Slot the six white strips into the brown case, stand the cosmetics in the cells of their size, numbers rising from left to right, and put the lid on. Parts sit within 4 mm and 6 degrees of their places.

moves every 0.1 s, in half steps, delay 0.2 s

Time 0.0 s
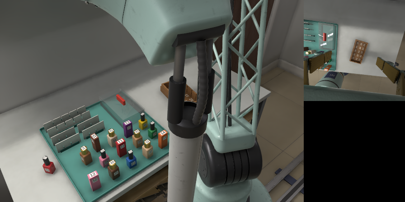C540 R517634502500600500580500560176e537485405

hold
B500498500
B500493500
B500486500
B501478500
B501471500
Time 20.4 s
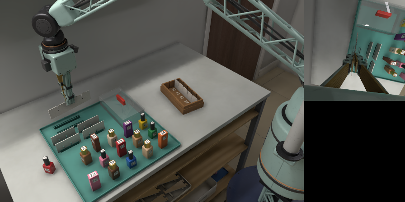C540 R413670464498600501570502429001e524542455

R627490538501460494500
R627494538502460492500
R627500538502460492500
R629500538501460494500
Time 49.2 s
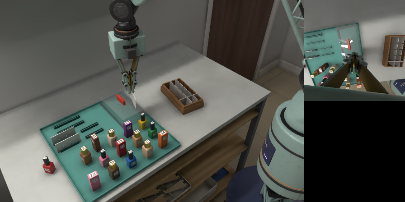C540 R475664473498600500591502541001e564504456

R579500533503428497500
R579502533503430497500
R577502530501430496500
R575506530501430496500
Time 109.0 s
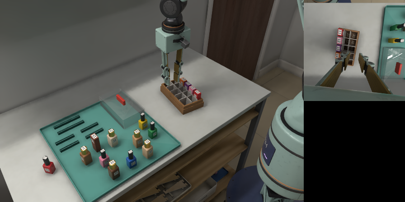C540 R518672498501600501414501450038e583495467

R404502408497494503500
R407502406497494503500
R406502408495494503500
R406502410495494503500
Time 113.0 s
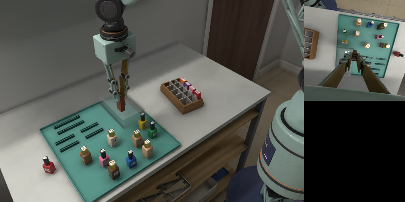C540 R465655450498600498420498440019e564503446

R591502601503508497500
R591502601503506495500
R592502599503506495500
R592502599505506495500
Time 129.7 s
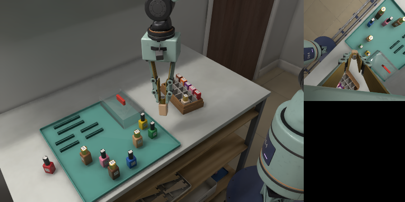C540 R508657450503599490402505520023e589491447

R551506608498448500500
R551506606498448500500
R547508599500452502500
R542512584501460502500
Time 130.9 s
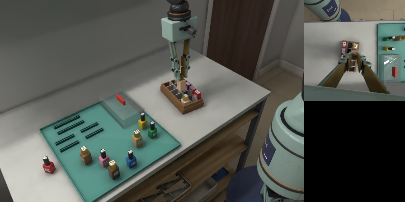C540 R527661492507599488412500453023e594491467

R498540500
R501526496
R499516498
R498510500
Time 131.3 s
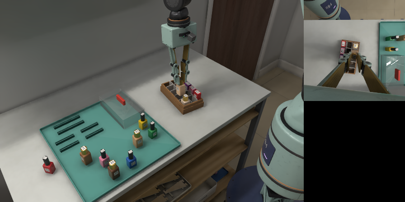C540 R527668492506599488412500452023e590493469

R499506504
R501504506
R503506505502500500500
R506512499506500501500
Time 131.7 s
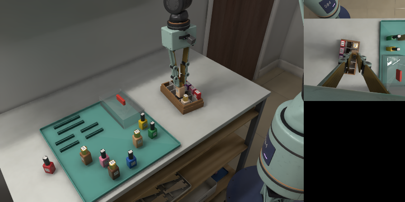C540 R527670492506599488412500452023e588494470

R506522491513500505500
R506530485519500508500
R506536485515500508500
R502538490507500506500
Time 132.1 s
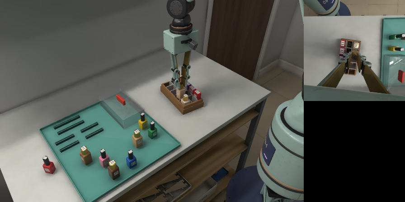C540 R528673492504600493412500452023e588494469

R500532498501500502500
R500522500500500500500
R502512500
hold
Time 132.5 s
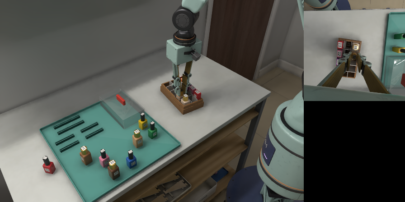C540 R528682490500600500412500452023e584495467

R500502500
hold
R500502500500500498510
R500502500500500500508
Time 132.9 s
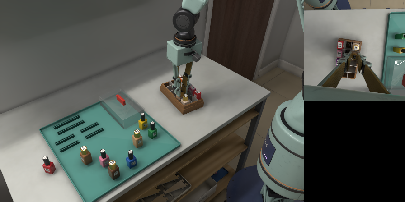C540 R528682490499600500412500452023e583495467

hold
hold
R500496500
R500472500
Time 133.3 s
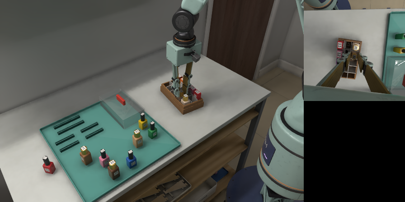C540 R528683490500600500412500452031e583496467

R499448498500502500500
R488446483500512500500
R471464465500524500511
R454482442499540498500
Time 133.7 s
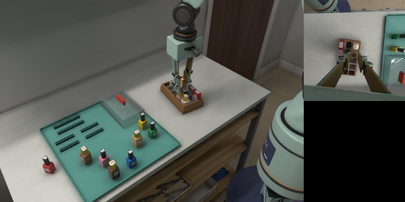C540 R528675489499600500411500454031e588493465

R440494422498552500500
R432502414498558500500
R434502415498558501500
R434502415498558501500
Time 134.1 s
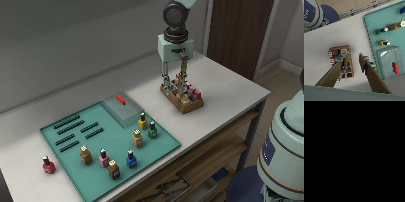C540 R517671475501600501401501485042e587492458

R432500412497560503500
R430502412497562503500
R431502410495562503500
R429504409495562503500
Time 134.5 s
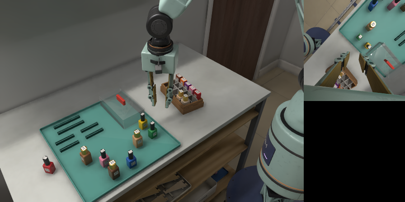C540 R503671456501600502405500531042e578495448

R430506412495560503500
R433510417495556503500
R446514430497548503500
R464516453497532503500
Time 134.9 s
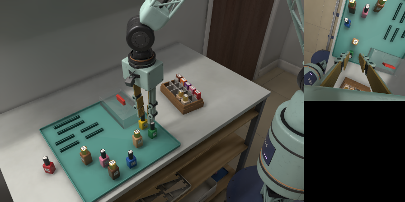C540 R490672439501600502425500566042e568500439

R481514475495516503500
R492508492495506503500
hold
hold
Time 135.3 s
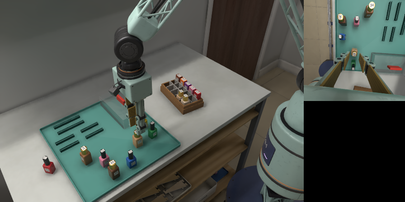C540 R481675428501600501445500584042e561505433

hold
R500524500
R500546500
R500540500
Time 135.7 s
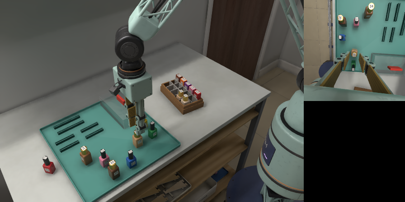C540 R481675428500600500445500583042e562505434

R502516500500500500475
R500502500
hold
R500500500
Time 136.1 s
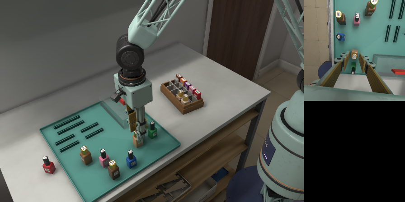C540 R481682428501600500445500583038e557508433

hold
hold
R500496500
R500476500498500500490
R501448502496498499500
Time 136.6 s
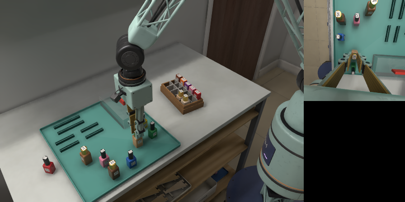C540 R481682428500600500445500583023e557508434

R509416516496492499500
R519400533495482497500
R536404558495466497500
R547426581495452497500
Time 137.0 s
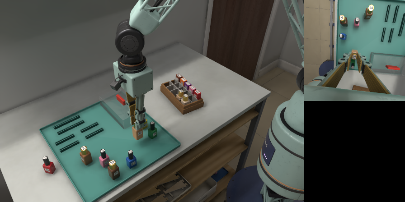C540 R482669430500600498441502581023e564503435

R556454595494446499500
R557478598496444499500
R557492598498444500500
R557498598500444498500
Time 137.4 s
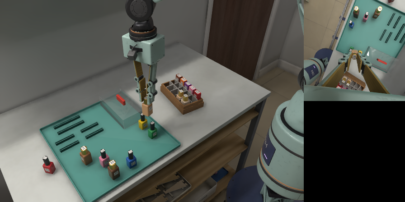C540 R492654448502600492416505554023e580495445

R557502598498442500500
R557504598498442500500
R559506598498444500500
R557506598498444501500
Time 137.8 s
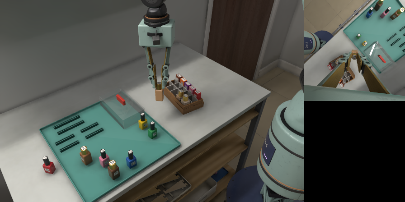C540 R505654469503599489401505513023e587492455

R557508598498444501500
R553514590500448502500
R547520581501454502500
R532526555504468501500
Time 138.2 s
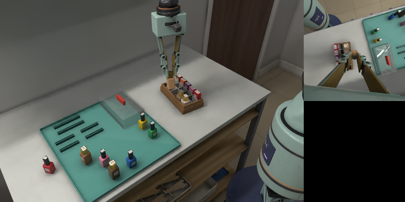C540 R515655488505599487403501477023e592491465

R516530528504482499500
R506522508
hold
hold
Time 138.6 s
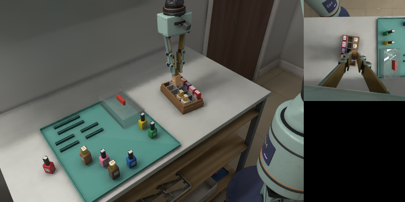C540 R522660500506599488412499453023e592493471

hold
R500520500
R498538500
R498540500
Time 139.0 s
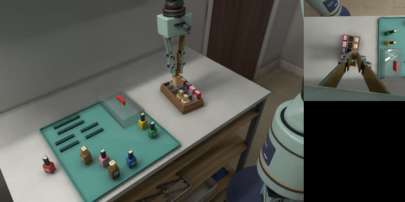C540 R523661500506599489412500453023e591493471

R499528498
R500516498
R500510500
R499506504
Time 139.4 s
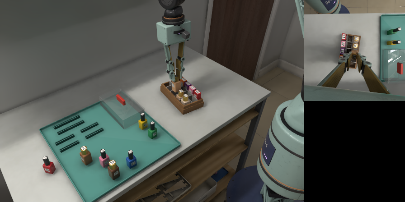C540 R522669500507599488412500453023e586496474

R501506506
R503506505502500500500
R504510499505500503500
R507520489513500507500
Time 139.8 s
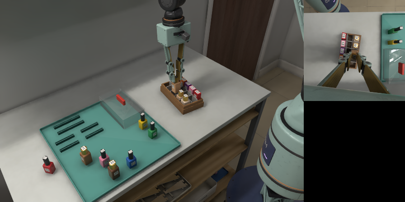C540 R522670501506599489412500453023e585496474

R508530485517500508500
R505536487515500508500
R502538492507500504500
R501532496
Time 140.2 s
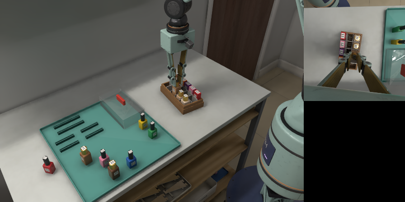C540 R524676498501600498412500453023e585495471

R500524500500500500500
R500512500
hold
hold
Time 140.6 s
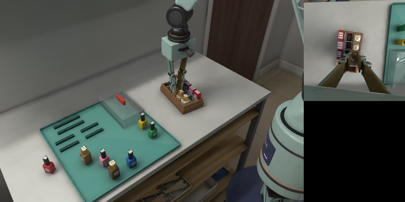C540 R524682498500600500412500453023e581497472

hold
R500502500500500500510
R500502500500500500508
hold
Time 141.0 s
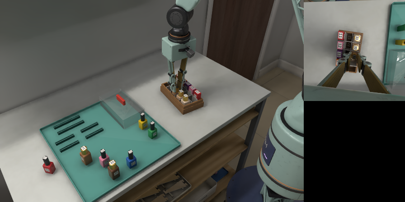C540 R524682498500600500412500453023e581497472

hold
R502494500
R500472500
R499450498
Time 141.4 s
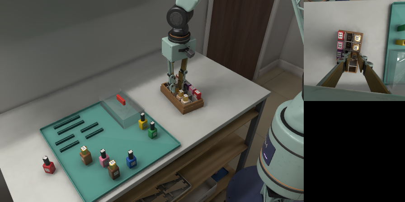C540 R524683498500600500412500453031e580498472

R489448487500498500500
R473462475498498500511
R446480450499496498500
R425494427500494500500
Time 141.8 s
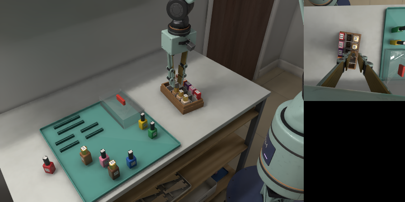C540 R522673496499600500412500452031e587494468

R412502412500492500500
R412500412498490501500
R408502411498492501500
R410502411498492501500
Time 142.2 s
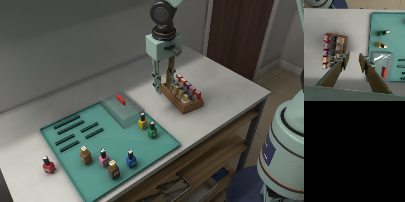C540 R506671480501600501415502448042e580496460

R408502411495492503500
R410502411495492505500
R408502409495492505500
R408502409497492503500
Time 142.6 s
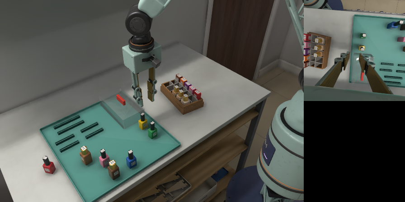C540 R486671460502600502418502443042e568501451

R410502411497492503500
R408502411497492503500
R408502411495492503500
R408504411495492503500
